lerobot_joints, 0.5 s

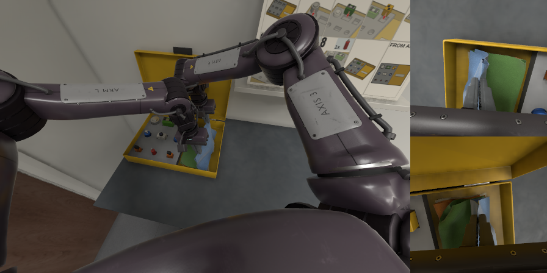R joints 112 6 -135 69 -70 27 -4, 590 -154 112, 2 -24 -97, -47 -86 21, 2. L joints 105 8 -108 93 -62 20 151, 428 -72 113, -10 -19 -98, 45 87 -21, 2. Torso joints 656. Base. Head -15 52. Camera 130 -20 600, 59 -16 -79, -26 -97 0
{"right_j1.pos": 111.7, "right_j2.pos": 5.5, "right_j3.pos": -134.7, "right_j4.pos": 68.7, "right_j5.pos": -70.5, "right_j6.pos": 26.9, "right_j7.pos": -4.1, "right_grip.pos": 2, "left_j1.pos": 104.9, "left_j2.pos": 8.0, "left_j3.pos": -108.4, "left_j4.pos": 93.4, "left_j5.pos": -61.9, "left_j6.pos": 19.6, "left_j7.pos": 151.0, "left_grip.pos": 2, "t1.pos": 656.0, "forward.pos": 0.0, "left.pos": 0.0, "turn_left.pos": 0.0, "pan.pos": -15.1, "tilt.pos": 51.9}

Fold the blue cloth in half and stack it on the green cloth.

{"right_j1.pos": 107.4, "right_j2.pos": 0.7, "right_j3.pos": -135.6, "right_j4.pos": 61.7, "right_j5.pos": -69.6, "right_j6.pos": 27.8, "right_j7.pos": -4.2, "right_grip.pos": 5, "left_j1.pos": 103.6, "left_j2.pos": 10.3, "left_j3.pos": -111.8, "left_j4.pos": 93.4, "left_j5.pos": -59.4, "left_j6.pos": 18.6, "left_j7.pos": 148.3, "left_grip.pos": 5, "t1.pos": 655.7, "forward.pos": -0.1, "left.pos": 0.1, "turn_left.pos": 0.0, "pan.pos": -14.9, "tilt.pos": 51.9}
